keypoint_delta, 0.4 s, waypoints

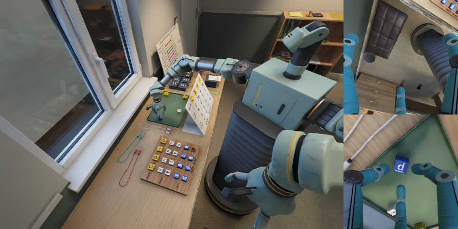R -153 952 903, 0 100 0, -3 0 100, 44, tips 0 -30 147, 26 15 147, -26 15 147. L 182 468 117, 0 100 0, -59 0 81, 142, tips 0 82 147, 71 -41 147, -71 -41 147. Base. Camera 1820, -4 73 68, 100 6 0

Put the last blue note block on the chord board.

R496537501t500501500i500500500m500500500 L500500500500500500500500500 B500500500
